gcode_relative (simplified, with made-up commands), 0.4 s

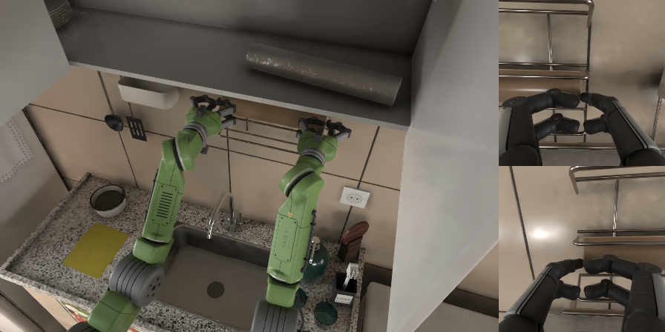R 884 -176 1576, 99 -6 -9, 6 100 0, 0, tips 0 -3 148, 18 11 109, -18 11 109, -18 -11 109. L 885 127 1577, 100 0 -9, 0 100 0, 0, tips 0 4 148, 18 -11 108, -18 -11 108, -18 11 108. Camera 136 -211 2155, 66 22 -72, 32 -95 0

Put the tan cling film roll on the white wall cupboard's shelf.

T1 G91 G1 X-1.2 Y0.5 Z10.3
T1 M100 (thumb) 0.9 2.8 -1.5
T2 G91 G1 X-0.8 Y0.6 Z10.5 A0.0 B0.1 C0.2 S0.0
T2 M100 (thumb) -0.1 -2.7 -1.5
